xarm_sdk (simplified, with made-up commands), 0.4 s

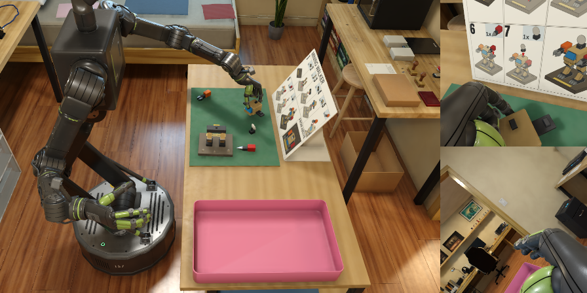R 219 -539 1097, 87 49 4, 49 -87 10, 96, tips 15 -12 123, 21 106 124, 4 106 125, -13 107 122, -28 104 102. L 625 123 880, 10 -42 -90, -80 -58 18, 33, tips 15 -14 124, 14 -79 125, 6 -45 63, -10 -41 57, -22 -41 52. Base. Camera 383 -1183 1963, 6 69 -72, 100 -4 4
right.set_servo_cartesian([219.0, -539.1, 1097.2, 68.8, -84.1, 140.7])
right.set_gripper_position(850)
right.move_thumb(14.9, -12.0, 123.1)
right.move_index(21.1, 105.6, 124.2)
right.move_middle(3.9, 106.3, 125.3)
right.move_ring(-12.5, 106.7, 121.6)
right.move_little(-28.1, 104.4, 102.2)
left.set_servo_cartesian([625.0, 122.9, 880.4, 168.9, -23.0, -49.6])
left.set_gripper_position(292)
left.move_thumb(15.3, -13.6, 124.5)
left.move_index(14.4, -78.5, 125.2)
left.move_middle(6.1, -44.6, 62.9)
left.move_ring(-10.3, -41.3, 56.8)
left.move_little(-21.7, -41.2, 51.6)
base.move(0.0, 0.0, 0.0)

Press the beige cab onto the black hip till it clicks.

right.set_servo_cartesian([219.1, -538.9, 1097.3, 69.2, -84.0, 140.4])
left.set_servo_cartesian([621.4, 118.4, 925.6, 169.2, -23.1, -66.6])
left.set_gripper_position(159)
left.move_thumb(17.3, -47.8, 116.5)
left.move_index(18.7, -45.7, 116.3)
left.move_middle(6.1, -44.7, 62.8)
left.move_ring(-10.5, -41.6, 56.6)
left.move_little(-21.6, -42.1, 50.7)
